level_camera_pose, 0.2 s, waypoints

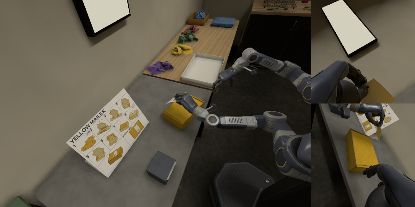R 398 665 744, 2 100 6, -98 3 -19, 96, tips 15 -12 123, 24 106 124, 7 107 125, -10 40 66, -22 39 59. L 83 628 625, -61 47 64, 32 88 -34, 0, tips 14 -45 123, 22 -54 125, 5 -54 125, -10 -43 56, -22 -42 51. Base. Camera 834, -6 72 69, 100 8 0
R599666436502600506402503481096t500500500i500500500m500500500r500500500l500500500 L521657406439547564532588466000t500500500i500500500m500500500r500500500l500500500 B500500500

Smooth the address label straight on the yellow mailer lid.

R586668442500599510405503469096t500499500i500499500 L532658412437547561533588467000t499474486i498518492m499517490r499500500l501500500
